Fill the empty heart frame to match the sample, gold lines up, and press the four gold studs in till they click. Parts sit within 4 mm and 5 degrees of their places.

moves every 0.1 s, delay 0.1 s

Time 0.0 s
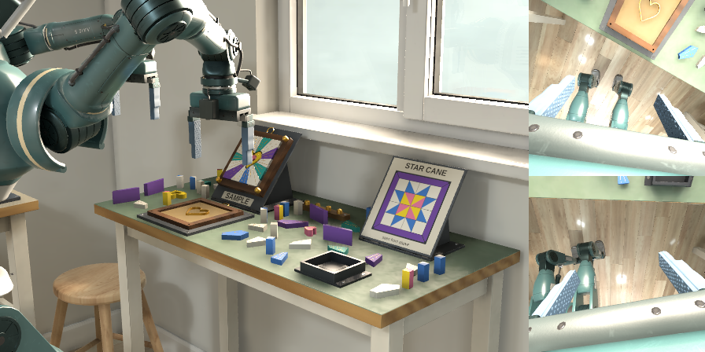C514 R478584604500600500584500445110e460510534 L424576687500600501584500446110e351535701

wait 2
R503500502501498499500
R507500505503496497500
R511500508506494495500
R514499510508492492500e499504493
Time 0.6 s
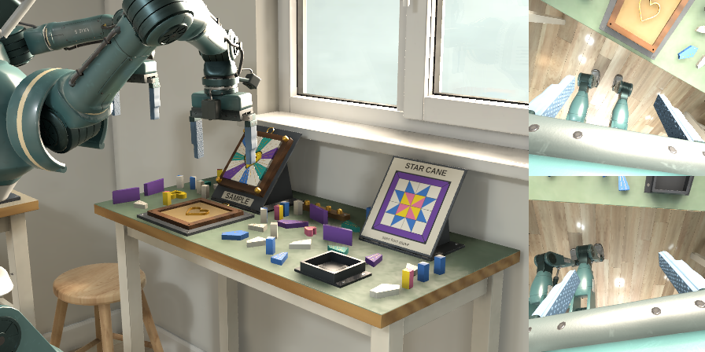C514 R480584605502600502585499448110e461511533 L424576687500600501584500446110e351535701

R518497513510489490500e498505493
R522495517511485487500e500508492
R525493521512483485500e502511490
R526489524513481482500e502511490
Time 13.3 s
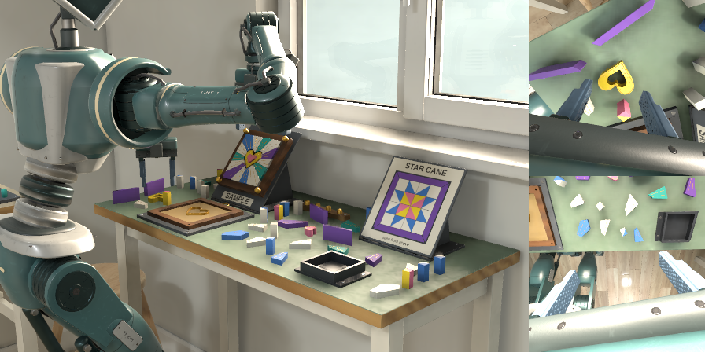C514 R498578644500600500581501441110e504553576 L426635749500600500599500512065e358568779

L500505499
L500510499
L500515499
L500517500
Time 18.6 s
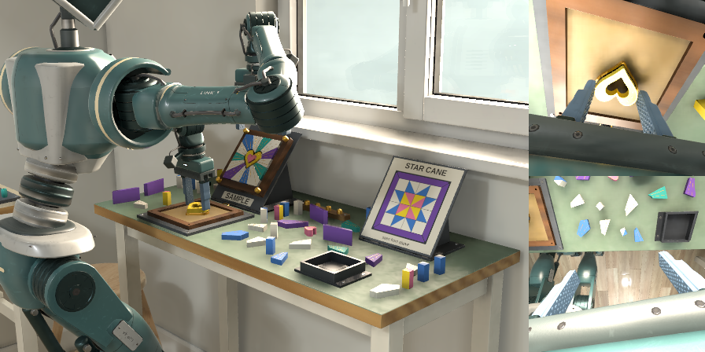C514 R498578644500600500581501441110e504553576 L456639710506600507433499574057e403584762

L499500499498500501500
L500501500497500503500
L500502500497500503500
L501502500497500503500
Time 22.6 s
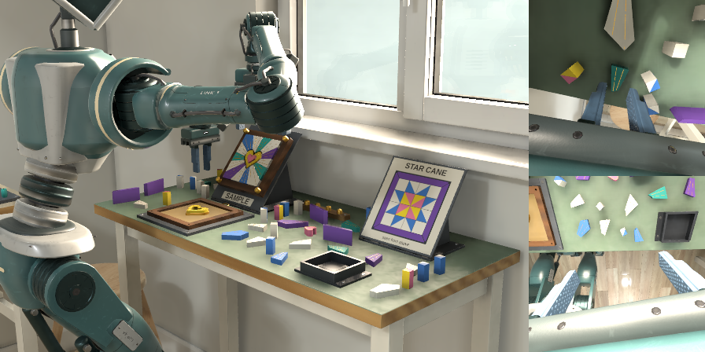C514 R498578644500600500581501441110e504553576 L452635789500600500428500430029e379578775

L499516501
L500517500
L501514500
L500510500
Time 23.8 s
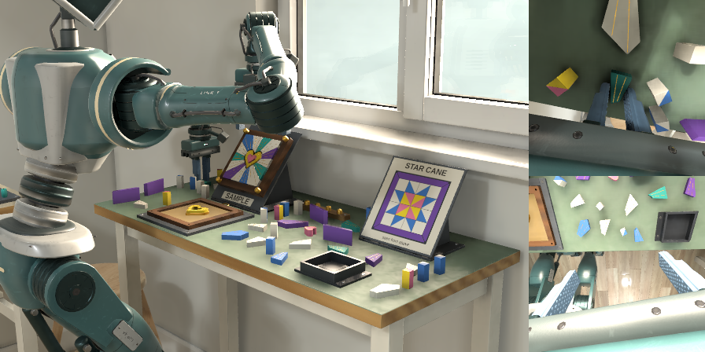C514 R498578644500600500581501441110e504553576 L452644790500600500428500431021e379582774

L500500500500500500496
hold
L500500500500500500496
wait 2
L500494500
L500486500e499491503
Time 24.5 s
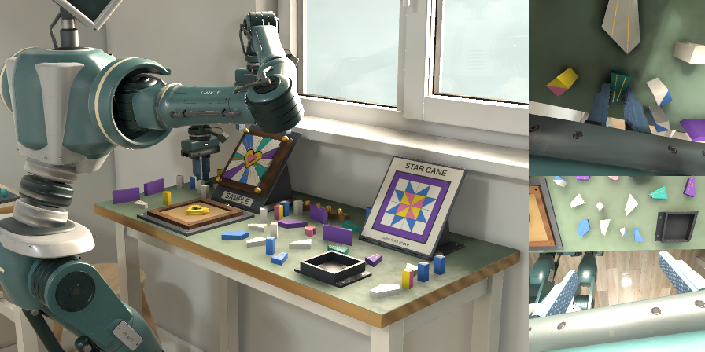C514 R498578644500600500581501441110e504553576 L452643790500600500428500431020e379582774

L499477499500502500500
L497474497500506500500
L491475491499514500500
L485479485499524500500
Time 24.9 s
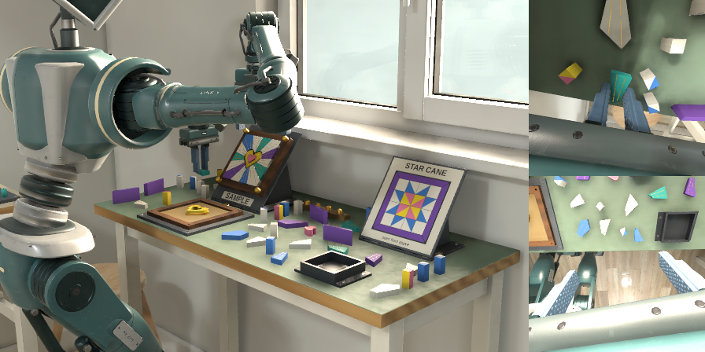C514 R498578644500600500581501441110e504553576 L452635789500600500425501433020e377578775

L482488477499534500500
L481496470499541500500
L483500464499544500500
L488500462499545500500
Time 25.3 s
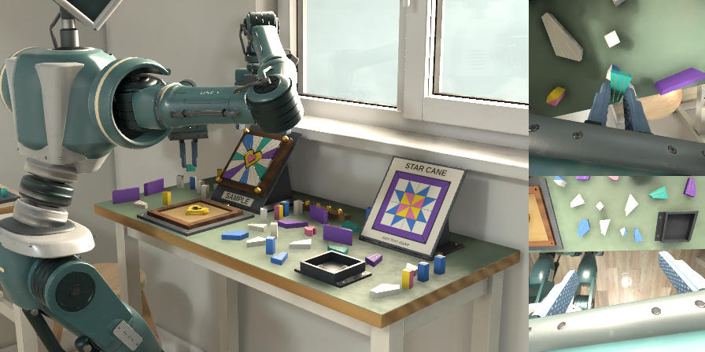C514 R498578644500600500581501441110e504553576 L443629778500600499401500483020e369576777

L494500461499545500500
L499501461499545500500
L503501461499545501500
L506500462499545501500
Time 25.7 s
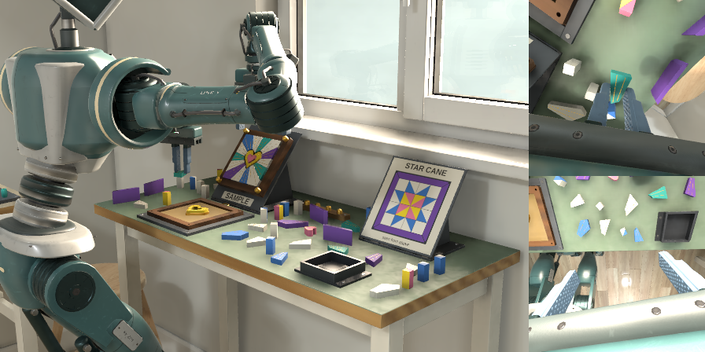C514 R498578644500600500581501441110e504553576 L441629761499600498413500549020e367576777

L509499462499545501500e522498498
L510499463499545500500e526497496
L510500463499545500500
L509500462499545501500
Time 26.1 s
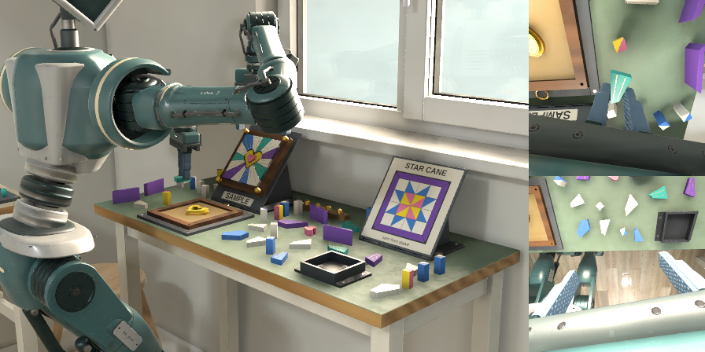C514 R498578644500600500581500441110e504553576 L444629746497600499456499590020e377576776

L508500462500545501500
L507500462500544500500
L503500463500544500500
L500502465500542500500
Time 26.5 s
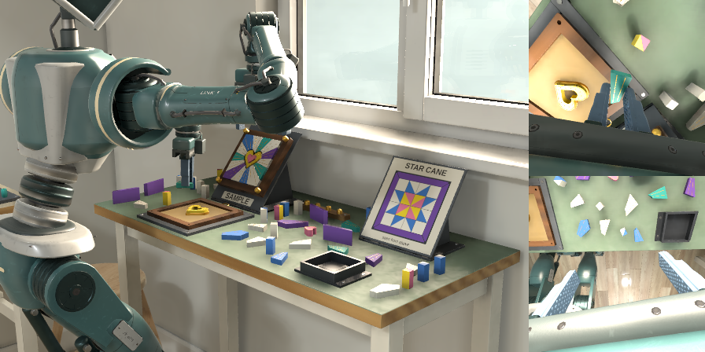C514 R498578644500600500581500441110e504553576 L448629730495600502522499598020e389576772

L498508471500534501500
L497514479500525501500
L497516488499514500500
L498513496499505500500
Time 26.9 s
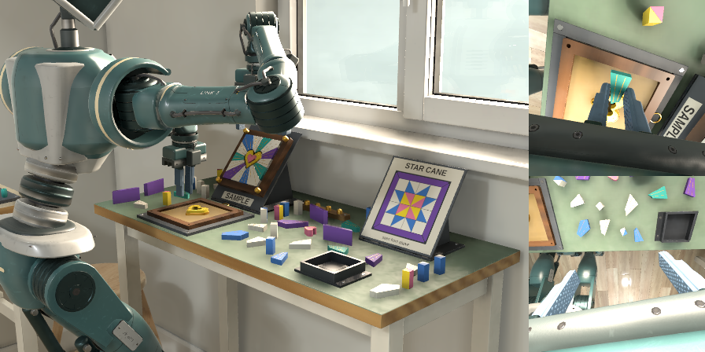C514 R498578644500600500581500441110e504553576 L447633716496600505569500572020e397577768

L499508500500501500500
hold
hold
hold
L500503500
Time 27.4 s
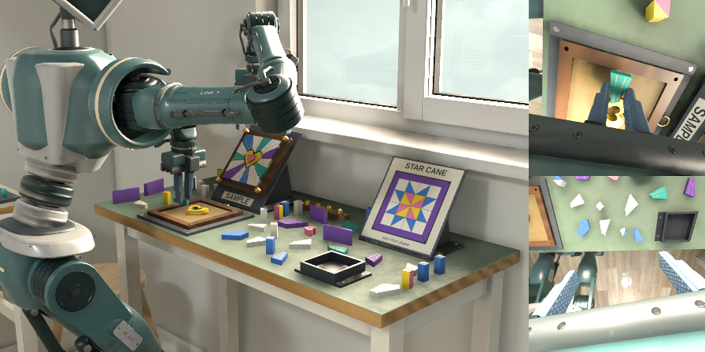C514 R498578644500600500581501441110e504553576 L447636716496600505571500570020e397579768

L500505499
L500506499
L501505500
hold
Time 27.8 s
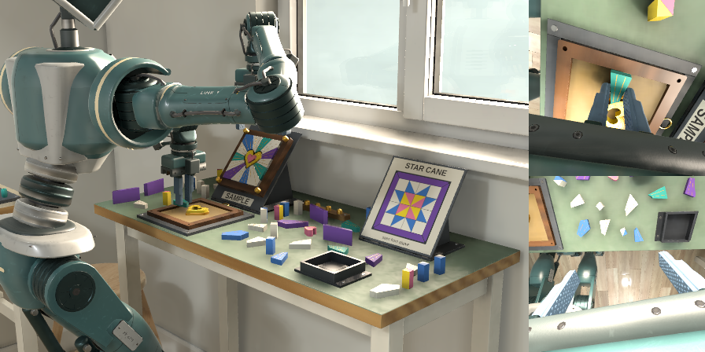C514 R498578644500600500581501441110e504553576 L447638716496600504571500571020e397580767

L501501499
hold
L501501499
L501501499
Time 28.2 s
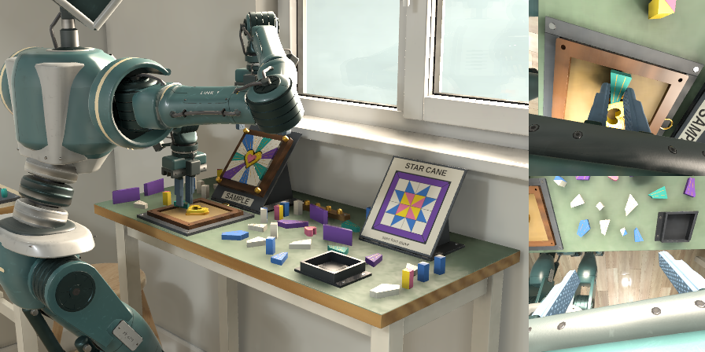C514 R498578644500600500581501441110e504553576 L447639716496600505571500571020e397580767

L500502499499500499500
L500502500498500497500
L499502501497500497500
L499502501497500497500
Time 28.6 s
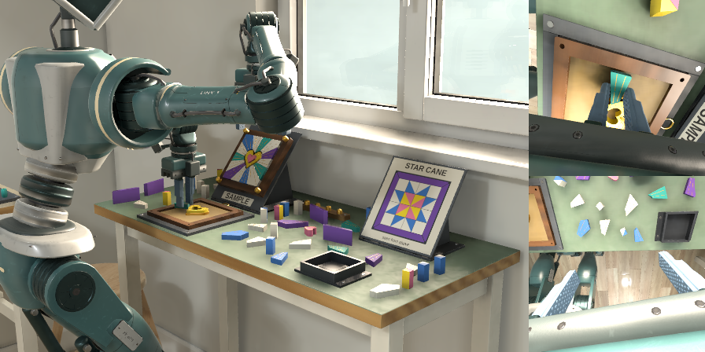C514 R498578644500600500581501441110e504553576 L447639715499600502571499571019e396581767

L500502501498500498500
L500501500
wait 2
L500499500
L500496500
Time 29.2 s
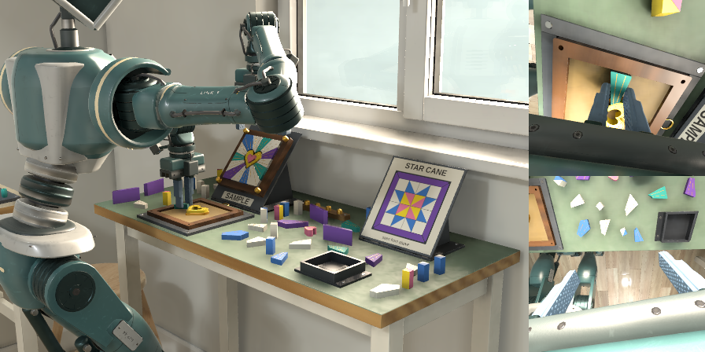C514 R498578644500600500581501441110e504553576 L447640716501600500571499571019e393581769

L500491501502500502500
L499488501505500505500
L499492501
hold
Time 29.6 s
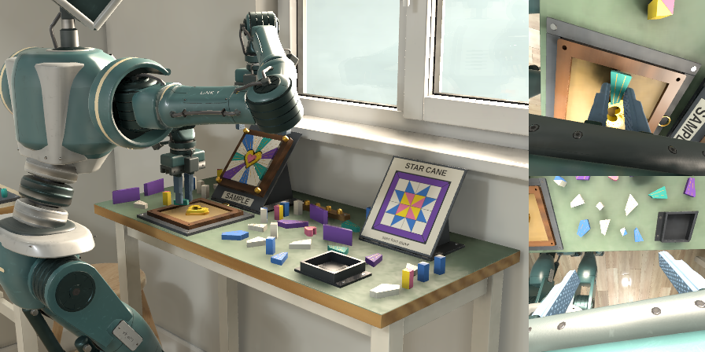C514 R498578644500600500581500441110e504553576 L447637716497600503571499571019e396579768

hold
hold
L501501499503500503500
L501501499506500506500
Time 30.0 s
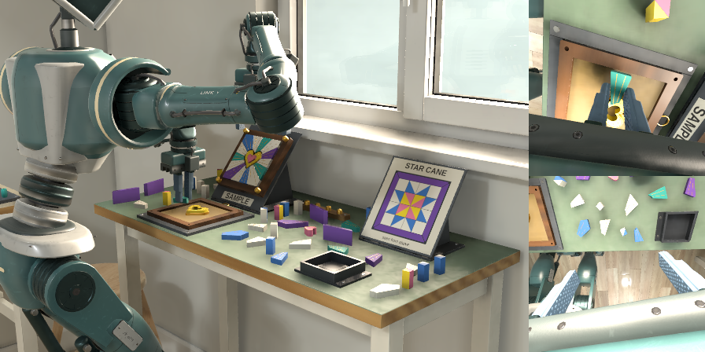C514 R498578644500600500581500441110e504553576 L447636716496600504571499571019e397579768

L500501500508501508500
L500502500507501507500
L500503500504500504500
L500505500
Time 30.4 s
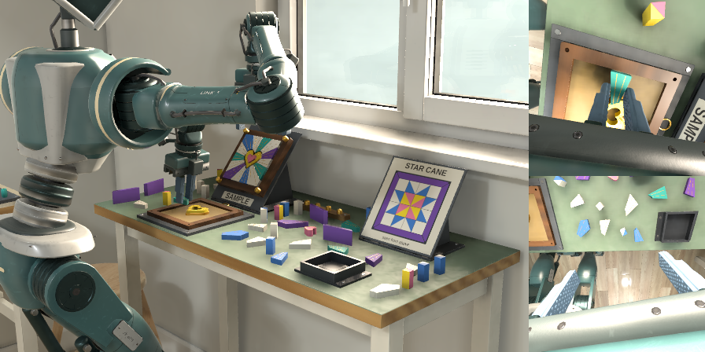C514 R498578644500600500581500441110e504553576 L447637716488598513571500570019e404578764

L500506500
L500505500
hold
L501501499
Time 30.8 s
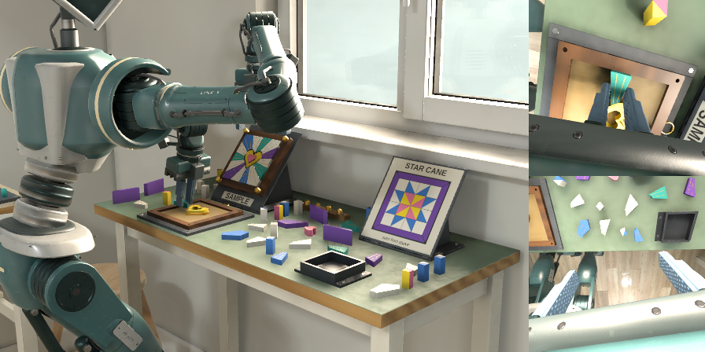C514 R498578644500600500581500441110e504553576 L447639716485598515571500570019e405579763

hold
L502500498
L501501499
L500502500499500499500
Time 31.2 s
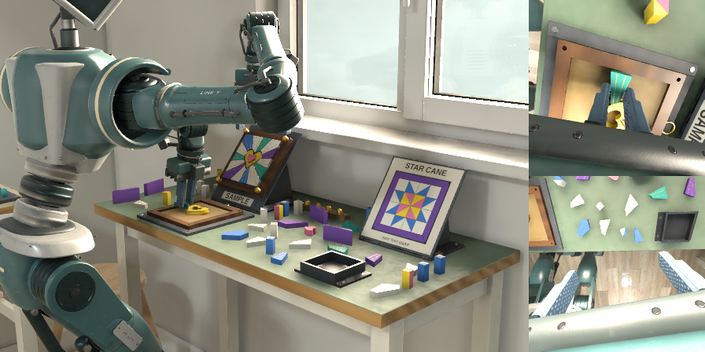C514 R498578644500600500581500441110e504553576 L447639715486598515571500570019e405579762

L500503500498500498500
L500502500497500497500
L499501500497500497500
L499501501498500498500
